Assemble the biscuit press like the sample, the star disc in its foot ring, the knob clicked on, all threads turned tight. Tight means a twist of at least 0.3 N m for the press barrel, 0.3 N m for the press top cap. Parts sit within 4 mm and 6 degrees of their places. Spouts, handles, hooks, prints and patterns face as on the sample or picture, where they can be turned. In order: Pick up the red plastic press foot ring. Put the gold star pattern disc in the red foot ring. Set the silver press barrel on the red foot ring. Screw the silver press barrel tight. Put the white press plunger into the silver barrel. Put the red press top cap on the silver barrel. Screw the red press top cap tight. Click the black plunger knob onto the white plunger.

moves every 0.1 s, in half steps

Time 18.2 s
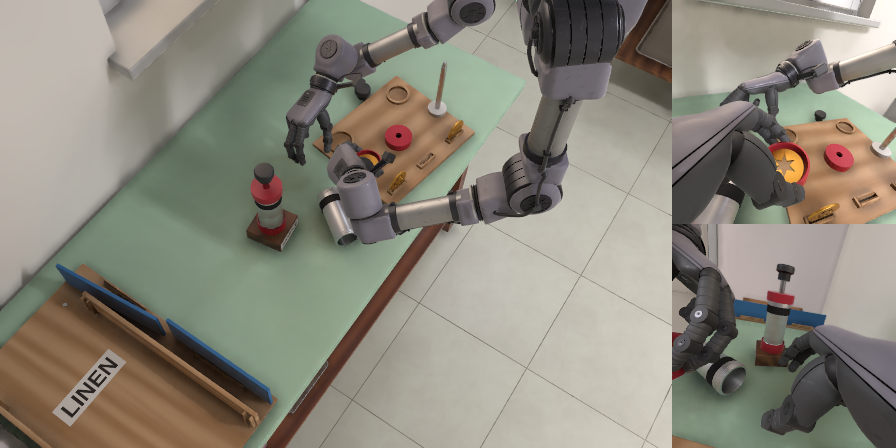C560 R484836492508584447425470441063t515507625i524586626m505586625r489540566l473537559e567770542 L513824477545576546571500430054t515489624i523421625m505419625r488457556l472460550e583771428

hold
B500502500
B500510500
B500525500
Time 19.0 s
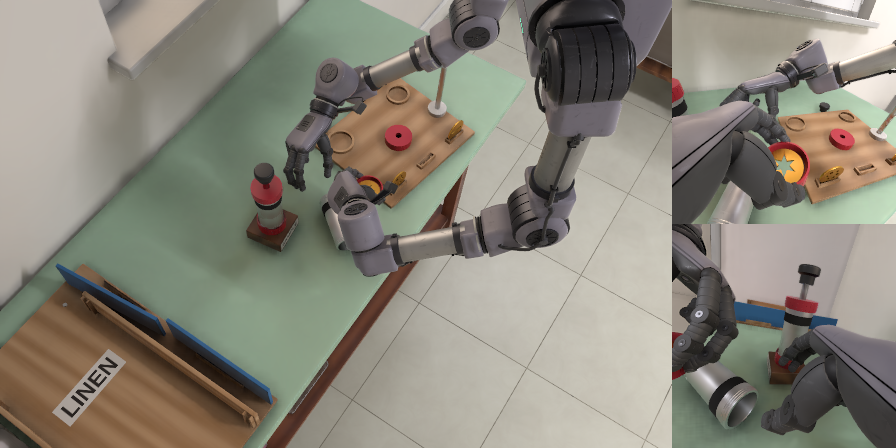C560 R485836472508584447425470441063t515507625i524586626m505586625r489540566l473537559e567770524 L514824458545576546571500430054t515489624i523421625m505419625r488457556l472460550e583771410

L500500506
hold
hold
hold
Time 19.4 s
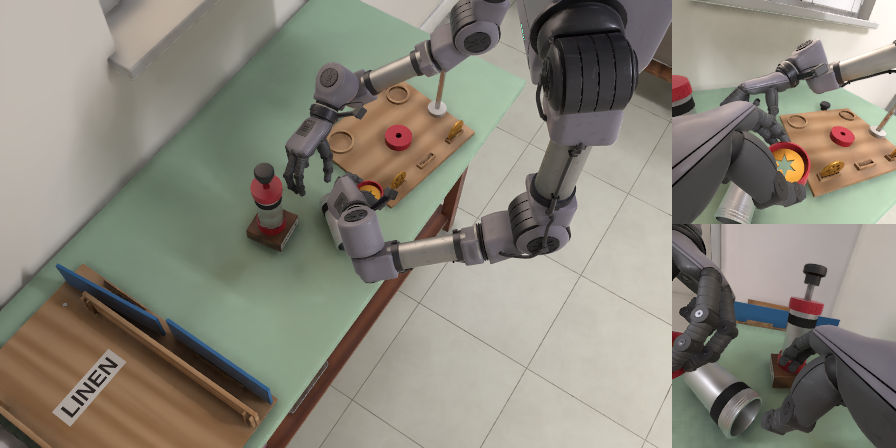C560 R484836472508584447425470441063t515507625i524586626m505586625r489540566l473537559e567770521 L514824457545576546571500430054t516489625i523421625m505419625r488457556l472460550e583771407

hold
hold
hold
hold
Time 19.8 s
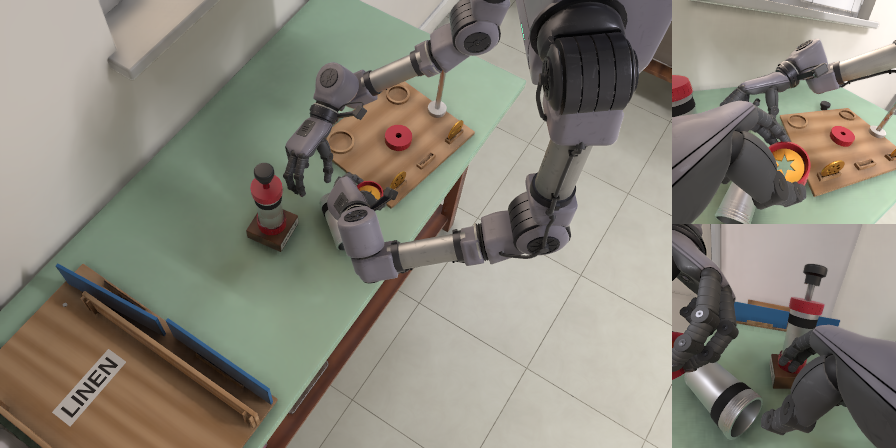C560 R485836471508584447425470441063t515507625i524586626m505586625r489540566l473537559e567770521 L513824457545576546571500430054t516489625i523421625m505419625r488457556l472460550e583771407

R504500502499504493500 L497494497
R507498505497510487500 L493488495t502463491
R510498505497514481500 L490482495
R512498505496518477500 L489478493
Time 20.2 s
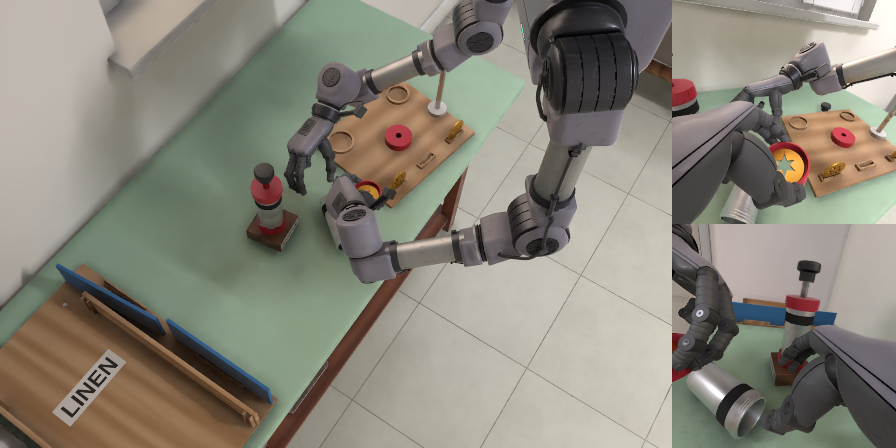C560 R486835472512583445420476446063t515507625i524586626m505586625r489540566l473537559e569770522 L512822456545576546571500430054t515489625i523421625m505419625r488457556l472460550e583771407

R515500505495520475500 L486474493
R515500505495520475500 L487474490
R514498507496518474500 L487474490
R515496508496518474500 L488476492
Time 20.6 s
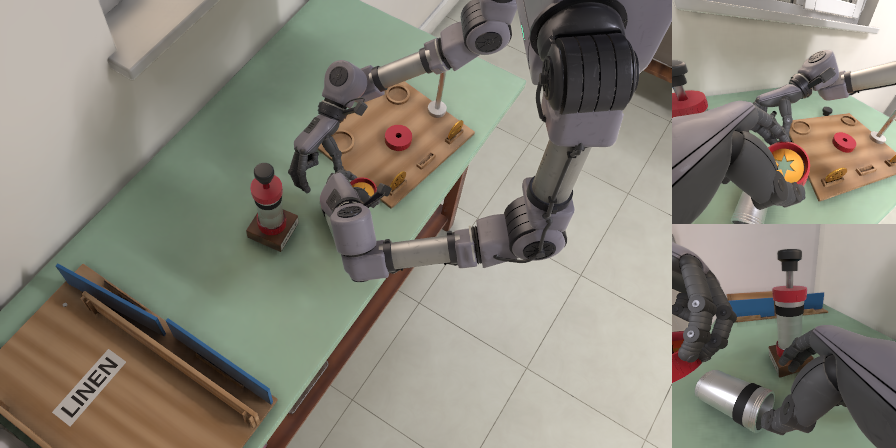C560 R489835473519578440409491459063t515507625i524586626m505586625r489540566l473537559e573771523 L510817454545577546571500430054t515489625i523421625m505419625r488457556l472460550e581770405

R511496507495518478500 L490480495
R513502502497514481500 L492482496
R511512491497510487500 L492484496
R510518484499506493500 L493486495
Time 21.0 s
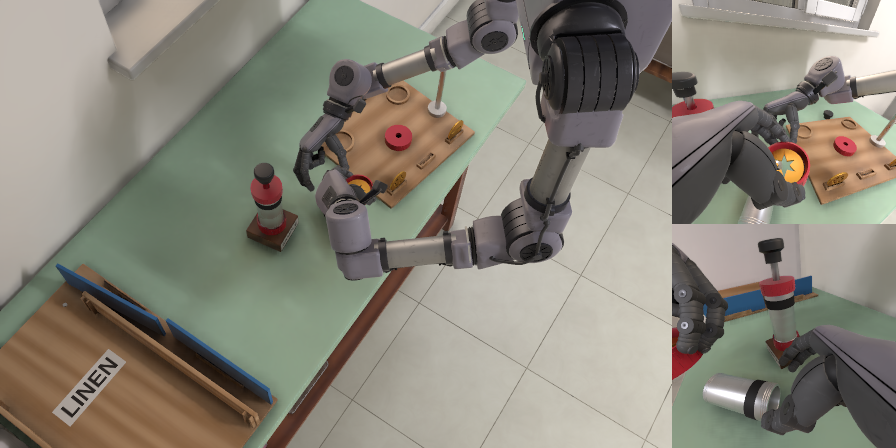C560 R492835473523573436405502469063t515507625i524586626m505586625r489540566l473537559e576771523 L508813453545576546571500430054t515489625i523421625m505419625r488457556l472460550e579770404

R507514486 L496492495
hold
R500500500500500500500
hold
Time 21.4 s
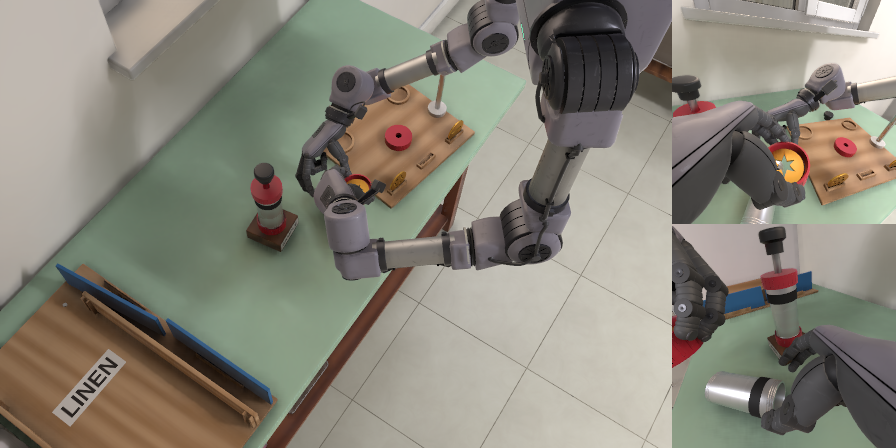C560 R493837471523573436405504470063t515507625i524586626m505586625r489540566l473537559e576771522 L507812453545576546571500430054t515489625i523421625m505419625r488457556l472460550e579770403

R502502496
R505516485
R509530474
R511534470
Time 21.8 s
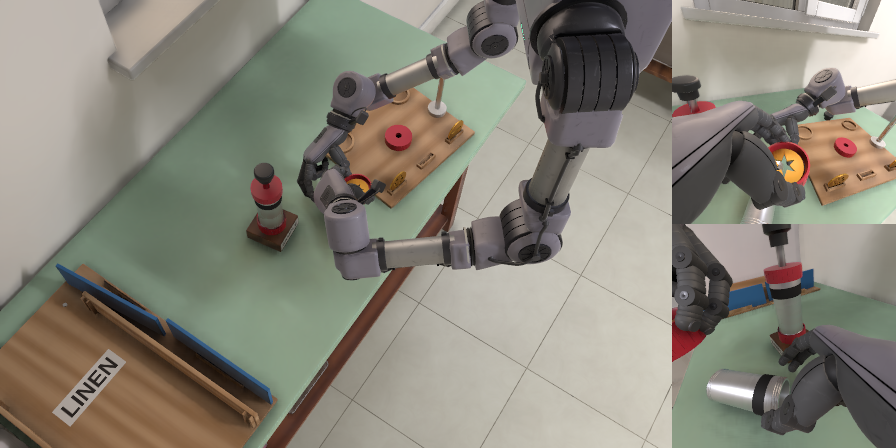C560 R494840468523573436405504470063t515507625i524586626m505586625r489540566l473537559e575771520 L507812453545576546571500430054t515489625i523421625m505419625r488457556l472460550e579770403

R509532471t500499500i500499500m500498500
R507524478t500503500i500496500m500495500
R505518485m500495500
R504510492i500496500m500495500
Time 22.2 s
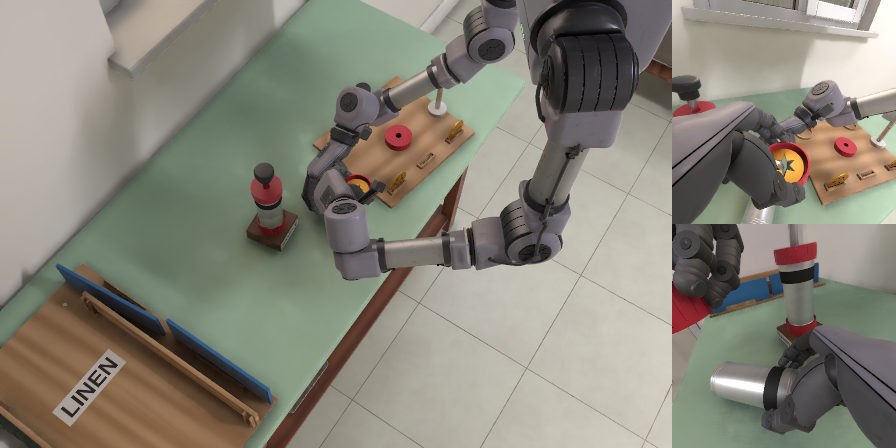C560 R496846463523573436405504470058t515509625i524583626m505582626r489540566l473537559e573770516 L507812453545576546571500430054t515489625i523421625m505419625r488457556l472460550e579770403

Rt500503500i500496500m500495500
Ri500496500m500495500
Rt500503500i500495500m500495500
Rt500498500i500495500m500500499
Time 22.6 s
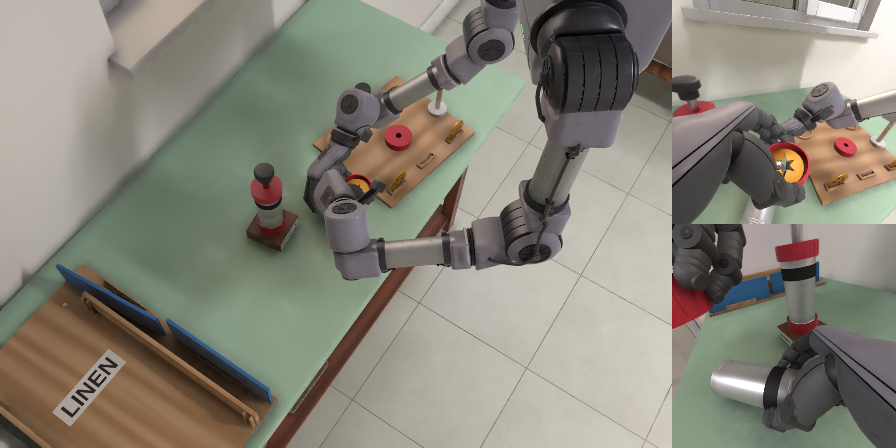C560 R496846463523573436405504470052t515510625i523578626m505578626r489540566l473537559e573770516 L507812453545576546571500430054t515489625i523421625m505419625r488457556l472460550e579770403

Ri500498500
R500496500500498500500t501516498i499493499m500492498r500500499l500501499 L499502498
R501480502500492506500t503534493i499486497m500484496r500500497l500500498 L494514484498500501500
R503460500500484513500t504546486i498479494m500478493l500500497 L491528468497498503500
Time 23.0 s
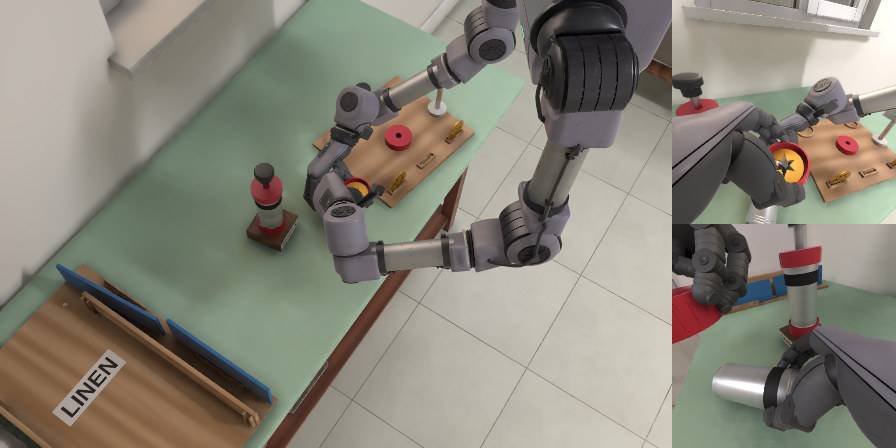C560 R496843463523574437406501466049t515513624i523576625m505577625r489540564l473538558e574770516 L506814451545577545571500430054t515489625i523421625m505419625r488457556l472460550e578770402

R506456498503472521500t504543487r500500497 L492534460495500504500
R507460499503464529500t504544486i498476494m500475492r500500497l500500498 L493532461497502503500
R507466502503458534500l500500498 L491528468497504500500
R508472504503456537500r500500497l500500498 L492524472497504500500
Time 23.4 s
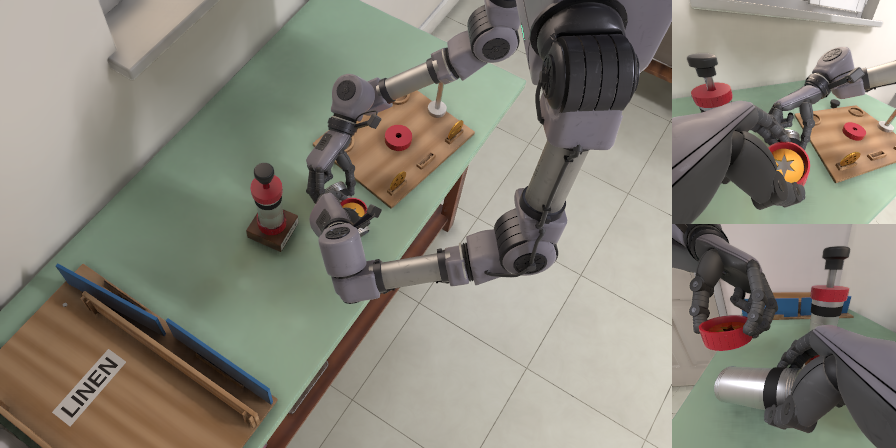C560 R498836463522581445420483442047t514513625i523575625m505576625r489540561l473537555e576770517 L505820443545578543570499429054t515489625i523421625m505419625r488457556l472460550e576769398

R508478504501456538500 L492524478496502501500
R508480501498456538500t506545485r500501497l500501498 L492524481496502501500
R507480502497456539500 L491526489
R507480505497458539500 L489528493497502503500
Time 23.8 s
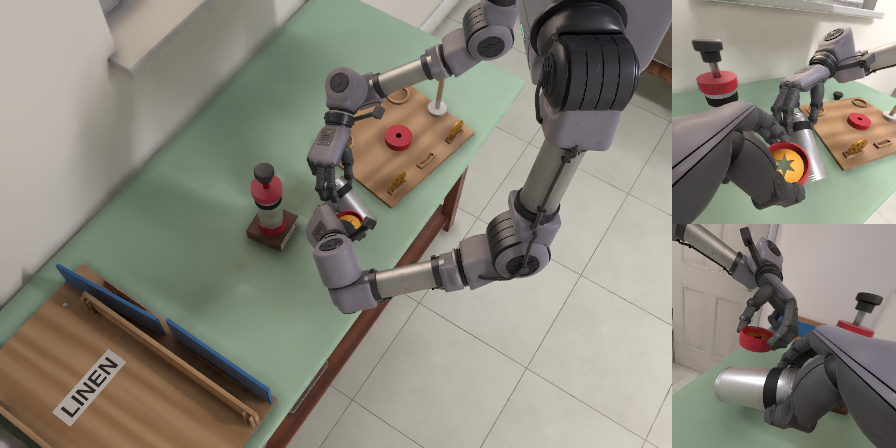C560 R499832464514586451450463421047t514513625i523575625m505576625r488541558l473538553e573770519 L503826439545579541569498428054t515489625i523421625m505419625r488457556l472460550e572769396

R507482505497458539500r500501498l500501499 L490534503495500504500
R508480504495458538500 L489538512495498507500
R510478505494458536500 L490542522495498507500
R512480505495458538500r500501499l500501499 L491546529494500508500
